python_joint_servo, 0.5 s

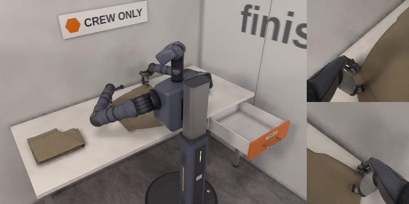R joints 70 25 -67 56 48 -59 33, 747 -207 816, 0 0 -100, 100 -1 0, 41, tips 16 20 124, 21 74 125, 4 77 125, -12 75 122, -28 77 109. L joints 55 38 -57 93 38 -74 45, 632 198 816, 0 0 -100, -100 1 0, 47, tips 15 -15 124, 21 -76 125, 4 -78 125, -13 -77 122, -28 -79 109. Torso joints 609. Base. Camera -1028 855 1877, 72 -46 -51, -56 -83 -4
right.servo_j([1.223, 0.438, -1.176, 0.984, 0.846, -1.033, 0.579])
right.gripper.move(0.041)
right.move_thumb(0.016, 0.020, 0.124)
right.move_index(0.021, 0.074, 0.125)
right.move_middle(0.004, 0.077, 0.125)
right.move_ring(-0.012, 0.075, 0.122)
right.move_little(-0.028, 0.077, 0.109)
left.servo_j([0.968, 0.666, -0.996, 1.619, 0.664, -1.284, 0.789])
left.gripper.move(0.047)
left.move_thumb(0.015, -0.015, 0.124)
left.move_index(0.021, -0.076, 0.125)
left.move_middle(0.004, -0.078, 0.125)
left.move_ring(-0.013, -0.077, 0.122)
left.move_little(-0.028, -0.079, 0.109)
torso.move(0.609)
base.move(0.000, 0.000, 0.000)

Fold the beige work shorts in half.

right.servo_j([1.220, 0.436, -1.178, 0.977, 0.842, -1.024, 0.578])
right.gripper.move(0.033)
right.move_thumb(0.015, 0.028, 0.123)
right.move_index(0.021, 0.070, 0.124)
right.move_middle(0.004, 0.075, 0.124)
right.move_ring(-0.012, 0.071, 0.122)
right.move_little(-0.027, 0.074, 0.109)
left.servo_j([0.963, 0.666, -0.999, 1.615, 0.655, -1.273, 0.790])
left.gripper.move(0.018)
left.move_thumb(0.016, -0.033, 0.122)
left.move_index(0.021, -0.063, 0.123)
left.move_middle(0.004, -0.069, 0.125)
left.move_ring(-0.013, -0.065, 0.122)
left.move_little(-0.028, -0.067, 0.109)
